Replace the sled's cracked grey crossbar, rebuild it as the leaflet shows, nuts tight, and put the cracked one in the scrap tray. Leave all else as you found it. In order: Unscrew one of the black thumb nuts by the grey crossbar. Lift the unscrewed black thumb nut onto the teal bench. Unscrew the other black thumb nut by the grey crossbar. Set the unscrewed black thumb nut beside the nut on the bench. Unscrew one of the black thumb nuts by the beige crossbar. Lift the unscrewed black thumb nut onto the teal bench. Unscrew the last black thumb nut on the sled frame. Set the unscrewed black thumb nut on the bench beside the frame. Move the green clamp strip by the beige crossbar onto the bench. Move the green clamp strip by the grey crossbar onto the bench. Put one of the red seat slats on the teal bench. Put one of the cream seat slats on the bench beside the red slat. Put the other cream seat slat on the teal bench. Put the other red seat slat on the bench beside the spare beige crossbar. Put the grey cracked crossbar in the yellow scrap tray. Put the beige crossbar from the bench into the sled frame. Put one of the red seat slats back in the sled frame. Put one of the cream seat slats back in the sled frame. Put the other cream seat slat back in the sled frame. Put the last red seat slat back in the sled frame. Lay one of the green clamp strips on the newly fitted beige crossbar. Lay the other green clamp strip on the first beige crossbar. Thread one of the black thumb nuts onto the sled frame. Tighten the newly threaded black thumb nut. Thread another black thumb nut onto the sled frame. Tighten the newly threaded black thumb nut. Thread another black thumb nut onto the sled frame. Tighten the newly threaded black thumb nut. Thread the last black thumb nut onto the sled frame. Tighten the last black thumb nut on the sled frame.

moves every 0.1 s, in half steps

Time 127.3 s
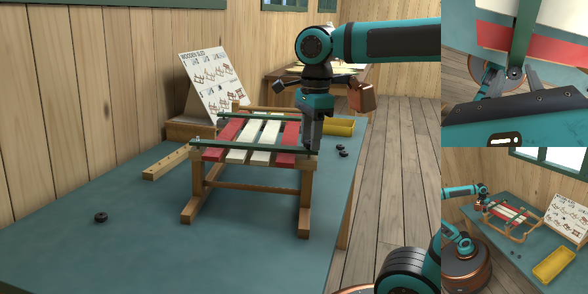C519 R552574468500600500488500599044

R500498500500540500500
hold
hold
hold
R500500500500498500460
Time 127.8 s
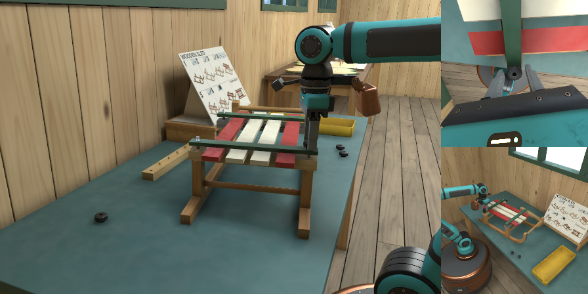C519 R552574468500600500506500600044

R500500500500500500460
R502500500500500500462
hold
R502498500500490500500
R502498500500458500500
R502498500500424500500
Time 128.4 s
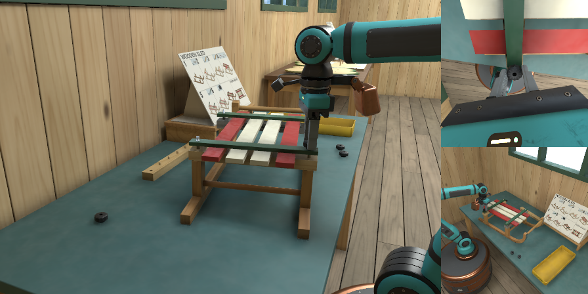C519 R552574468500600500497500600031

R502498500500394500500
R502498500500378500500
R502498501500370500500
R502498501500368500500
R501496501500368500500
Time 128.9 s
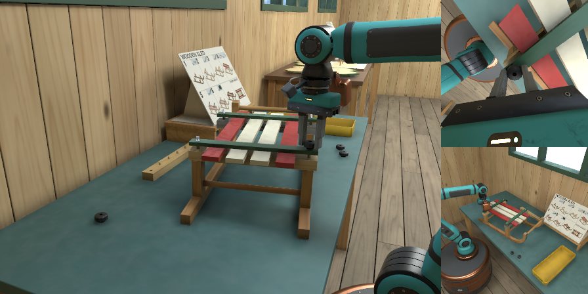C519 R552574467500600500418500557031

R501496502500368500500
R501496502500368500500
R500496502500368500500
R500496500500368500500
R500496500500368500500
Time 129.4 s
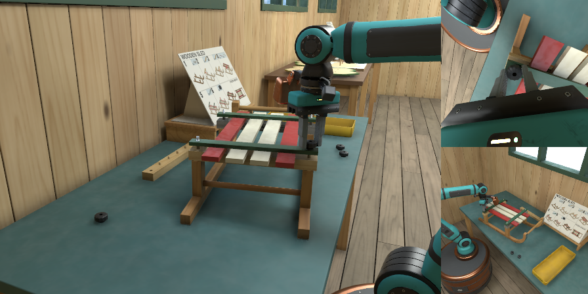C519 R552574467500600500409500458031

R500496500500368500500
R500494500500368500500
R500494500500368500500
R500494500500368500500
R500494500501368502500
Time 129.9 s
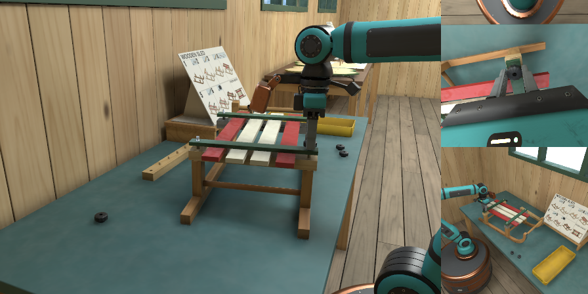C519 R552574468500600500491500400031

R500494500500368502500
R500494500500374502500
R500494500500386500500
R500494500500412500500
R500494500500448500500
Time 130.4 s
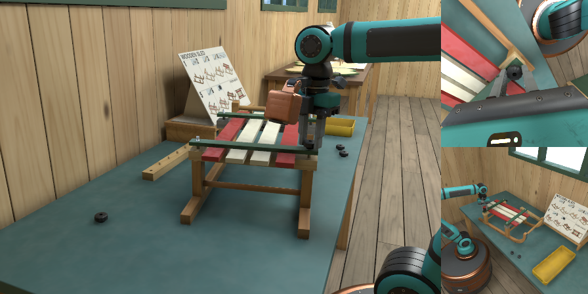C519 R552574468500600500575500433031

hold
hold
hold
R500494500500500500513
hold
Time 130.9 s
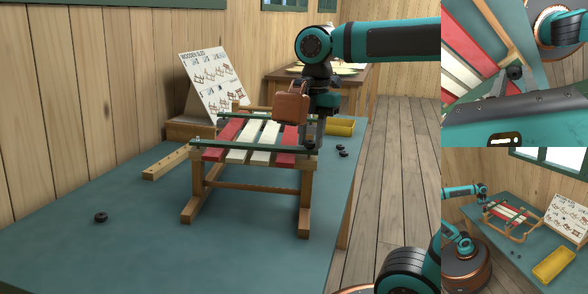C519 R552574468500600500580500441041

hold
hold
R500498500500504500500
R500500500500532500500
R502500499500566500500
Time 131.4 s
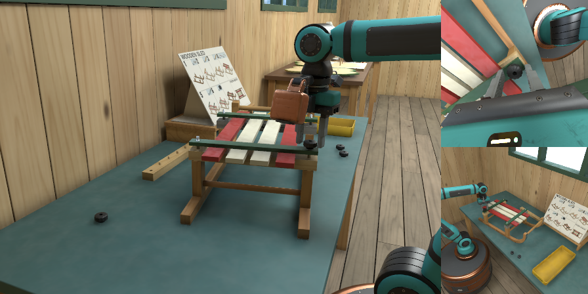C519 R552573468500600500577500436044

R503500500500598500500
R501498501500618500500
R500500500500628500500
R500500500500632500500
R500500500502632500500
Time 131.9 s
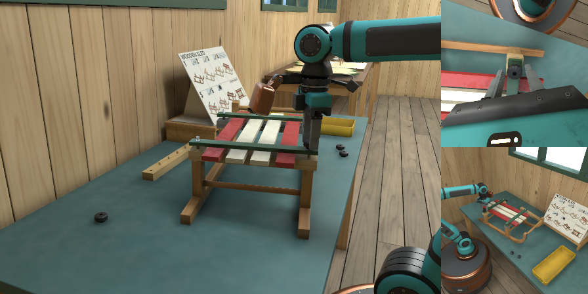C519 R552573468500600499498499400044

R502500500502632500500
R502500500500632500500
R502500499500632500500
R500498500500632500500
R500500500501632498500
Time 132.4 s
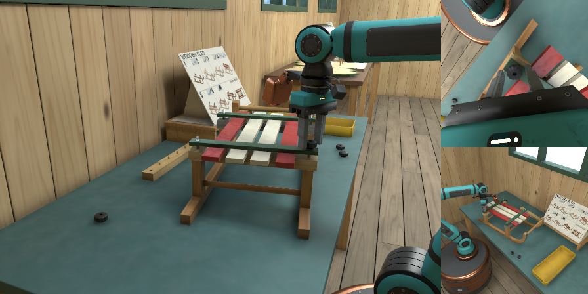C519 R552574468500600499412499452044

R500500500500632500500
R500500500500632500500
R500500500500632500500
R500500500500632498500
R500500500499628498500
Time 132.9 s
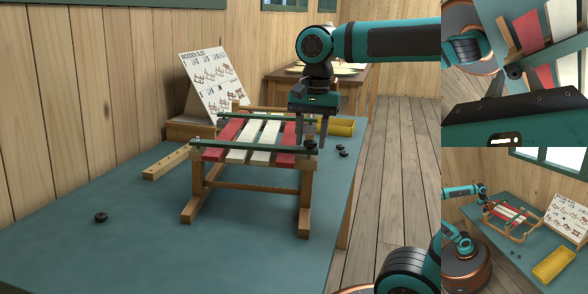C519 R552574468499600500414499552044

R500498500499616498500
R501498501500596500500
R502500501500558500500
hold
hold
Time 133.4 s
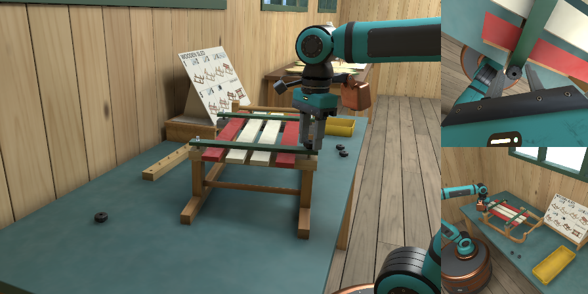C519 R552574468499600500462499593044

R500498500
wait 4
R500500500
hold
hold
hold
R500498500500500500460
R500498500500500500460
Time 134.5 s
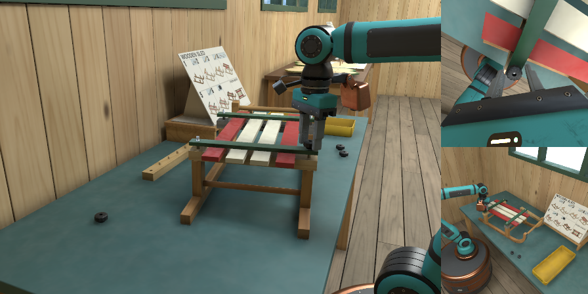C519 R552574468500600500462500593034

R500498500500500500466
hold
R500498500500490500500
R500498500500460500500
R500498500500426500500
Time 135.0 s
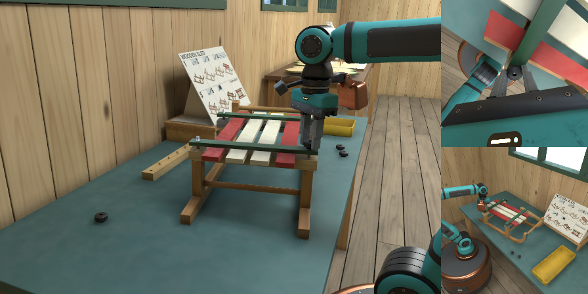C519 R552574468500600500449500586030

R500498500500394500500
R500498500500378500500
R500498500500370500500
R500498500500368500500
R500496500500368500500
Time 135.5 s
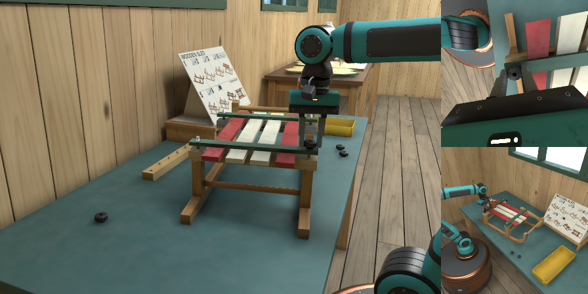C519 R552574467500600500400500507030

R500496500500368500500
R500496500500368500500
R500496500500368500500
R500496500500368500500
R499496502500368500500
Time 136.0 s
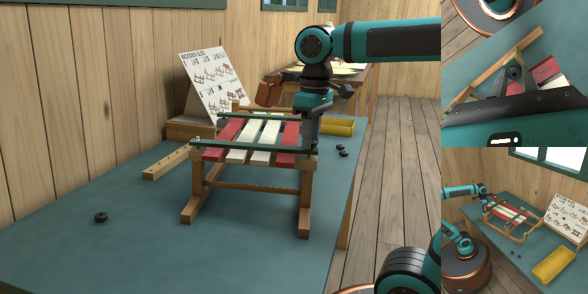C519 R552574468500600500444500417030

R498496501501368502500
R498496501501368502500
R498496501501368502500
R498494500500368500500
R498494500500368500500
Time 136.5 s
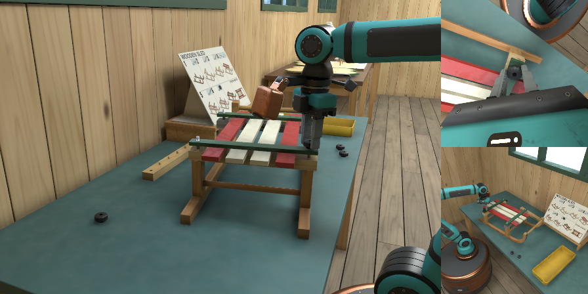C519 R552574468500600500544500410030

R498494499500368500500
R500494500500368500500
R500494500500368500500
R500494500500368500500
R500494500500368500500
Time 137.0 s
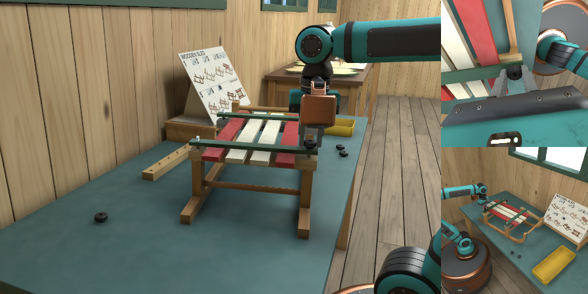C519 R552574468500600500600500493030

R500494500500372500500
R500494500500384500500
R500494500500404500500
R500494500500442500500
R500494500500474500500
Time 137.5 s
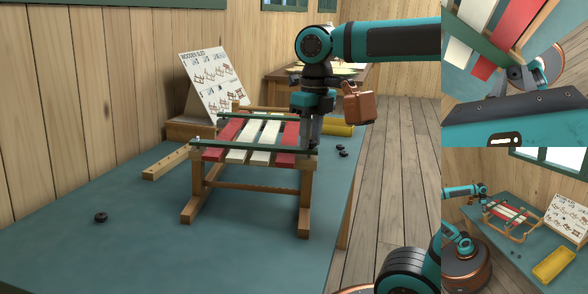C519 R552574468500600500578500562030

hold
hold
hold
R500494500500500500514
hold
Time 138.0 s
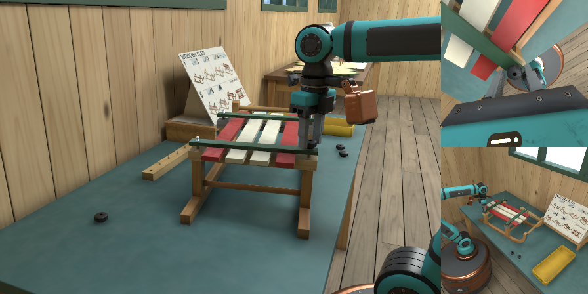C519 R551573468500600500578500563042

hold
hold
R500498500500510500500
R500498500500540500500
R500500500500574500500
R502500501500604500500
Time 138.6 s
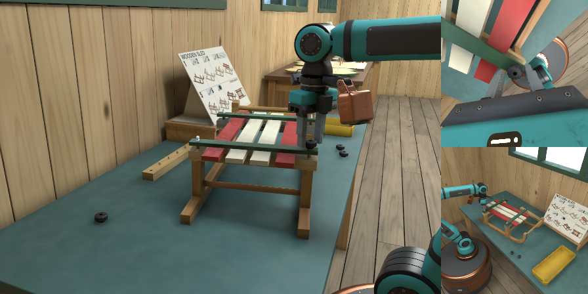C519 R551573468500600500589500545044

R502500501500620500500
R502500501500628500500
R500500500500628500500
R500500500500628500500
R502498499501628502500
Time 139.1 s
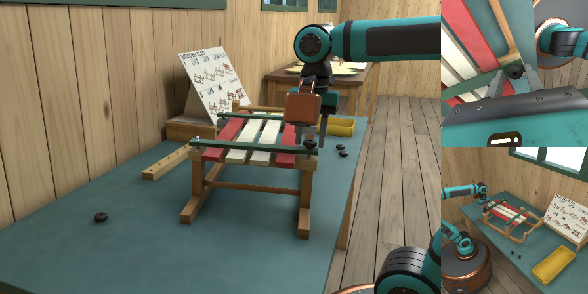C519 R551573468501600500587500451044

R502498499499630503500
R502500499500630503500
R500500500500628500500
R500500500500628500500
R500500500500628500500
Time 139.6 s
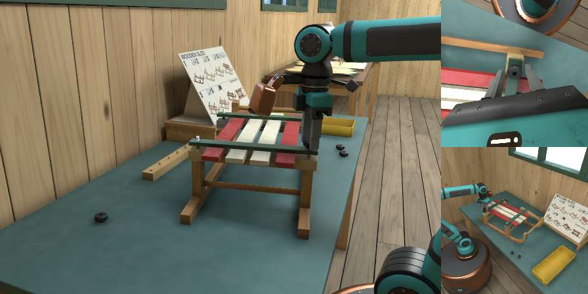C519 R551573468500600500504500400044

R502500500500628500500
R502500500500628500500
R500498500500628500500
R500498500500630500500
R500500500500630500500
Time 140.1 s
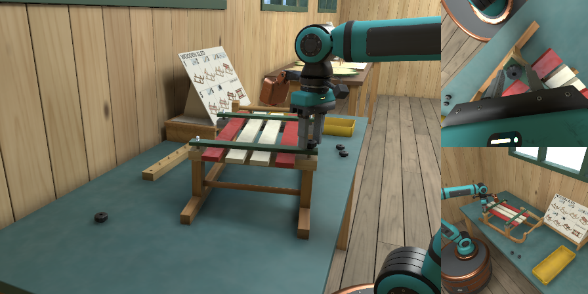C519 R551573468499600499417499445044

R500500500501628498500
R500500500501628498500
R500500500500624498500
R502500500500614500500
R502498500500590500500
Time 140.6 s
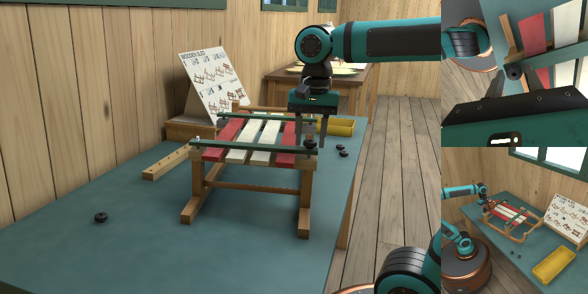C519 R551574468500600500408500539044

R500498500500552500500
hold
R500500500499504498500
hold
hold
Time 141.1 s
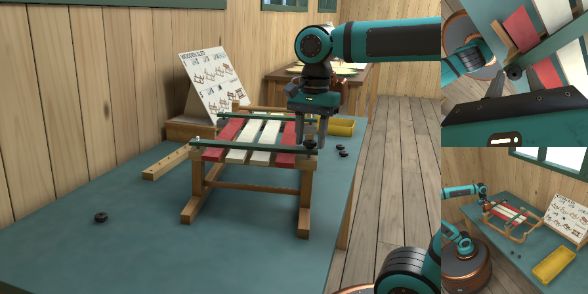C519 R551574468500600500420500560044

R500498500500500500460
R500498500500500500460
R501498502500500500469
hold
R501498502500486500500
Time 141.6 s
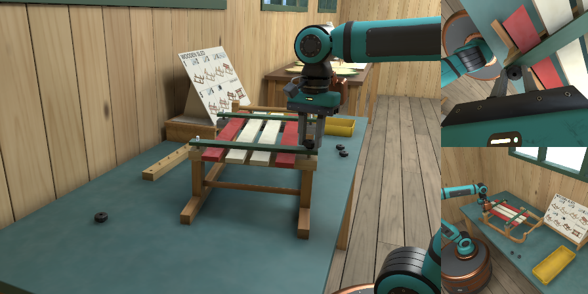C519 R551574467500600500420500560029

R500498500500456500500
R500498500501422502500
R500498500501396502500
R500498500501380502500
R500498500500374502500
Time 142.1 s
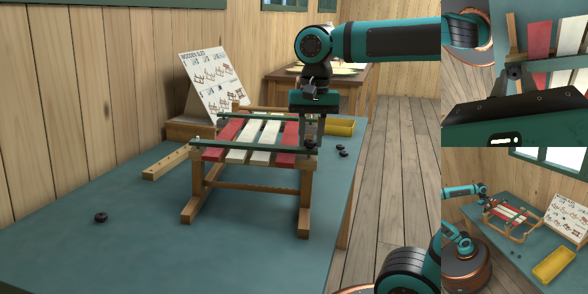C519 R552574467500600500400500504029

R500498500500372502500
R500496500500370502500
R500496500499370502500
R500496500499370502500
R500496500500372500500
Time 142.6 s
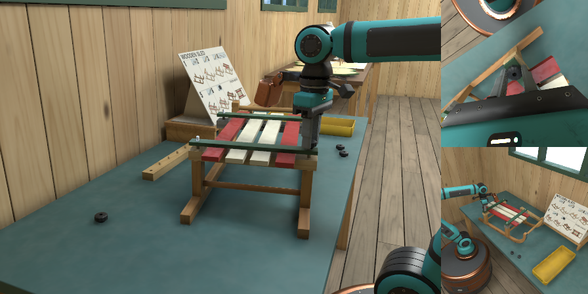C519 R552574468500600500445500416029

R500496500500372500500
R500496500500372500500
R500496500498372500500
R500496500498372500500
R500494500500370502500
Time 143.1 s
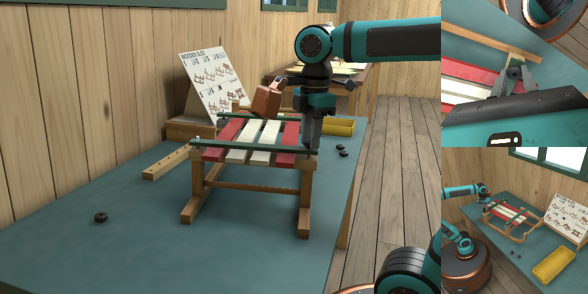C519 R552574468500600500542500409029

R500494500499370502500
R500494500500370500500
R500494500500372500500
R500494500500372500500
R500494500500372500500
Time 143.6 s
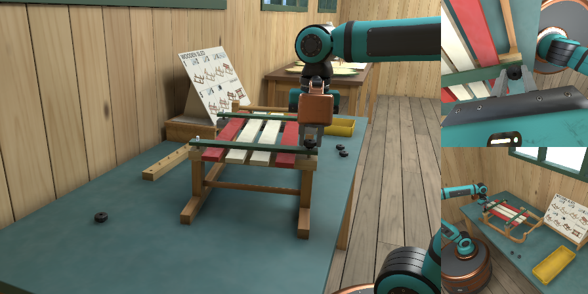C519 R552574468500600500599500489029

R500494500500376500500
R500494500500388500500
R500494500500414500500
R500498500500450500500
hold
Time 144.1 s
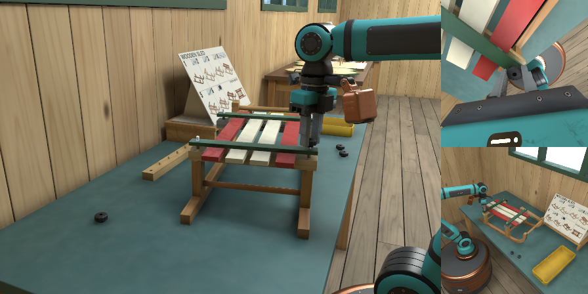C519 R551573468499600499579501562029

hold
hold
R502486501
R501470498500502500500
R497454485500506500500
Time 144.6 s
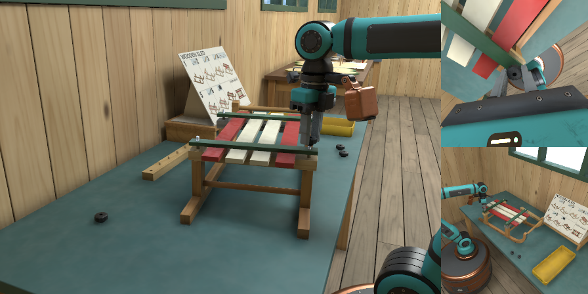C519 R551571468499600499578501563029

R492446465501514498500
R483456441500530500500
R477472420500544500500
R475494408499556502500
R474510403497566501500
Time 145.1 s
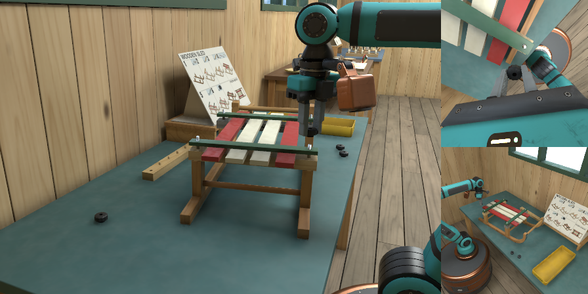C519 R548563454500600501591499541029

R474524403497572503500
R474544405497578501500
R475568409498584502500
R478590418496590502500
R482614429496596502500
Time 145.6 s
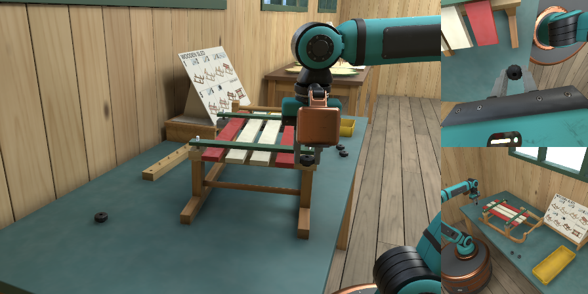C519 R542574434500600501598500480029

R484630444496600503500
R489642459499598503500
R493640472498584501500
R496632482498556501500
R498614490499530501500
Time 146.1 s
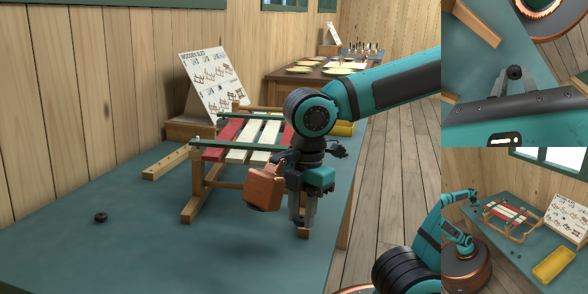C519 R539604425501600500563500423029

R501586496
R501560498
R503540500
R502526501
R503514500
